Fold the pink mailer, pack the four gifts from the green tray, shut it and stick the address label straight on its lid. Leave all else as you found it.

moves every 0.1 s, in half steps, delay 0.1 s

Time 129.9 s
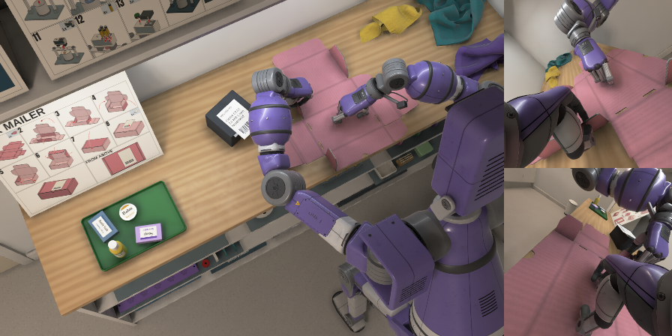C568 R582838428500600501405500469031t516516607i516580607m506544574r490540566e675803427 L541828435500600500412500453000t518463606i519448607m507456571r490459563e527797357

Ri498508504 L503502501503500503500t502484490i503515489m500500497r500500497
L509500496511500506500t502482489i504516488m500500497
L514498488517500510500m500500497r500499497
Rt501497498i498507504 L517496478522500513500m500500497r500499497
L518496469527500515500m500500497
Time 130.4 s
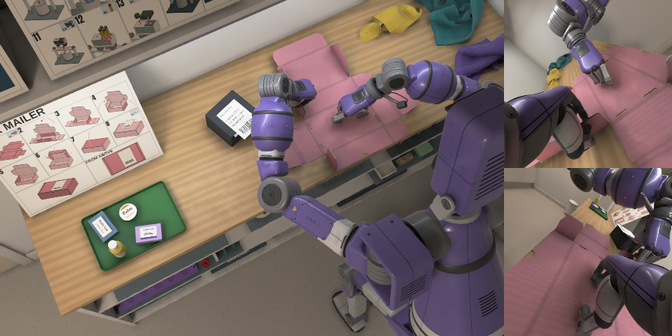C568 R582838428500600501405501468031t516515607i516579607m506544574r490540566e675803427 L543826434493599512412499453000t517463605i519449607m507455567r490458559e523801351

L517498463530500516500m500500497r500499498
L519504460532502515500
Ri498506505 L520510460532502515500t504483489m500500497r500499498
L521516461530500516500
Ri499505505 L519522462531500518500
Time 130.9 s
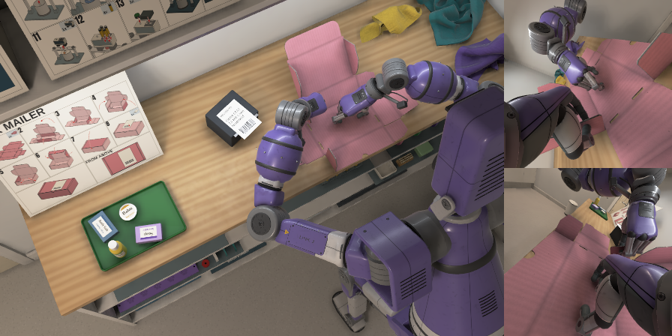C568 R582837428500600501405500468031t516516607i516579608m506544574r490540566e675803427 L548825426478588541412500453000t516463605i519449607m507455563r490457556e517809332

L516528465530500516500
L513532469530500516500
Ri499505504 L512530476525502514500
Rt502498498 L509528484520502512500
Ri499504504 L506524487514500507500e499508466
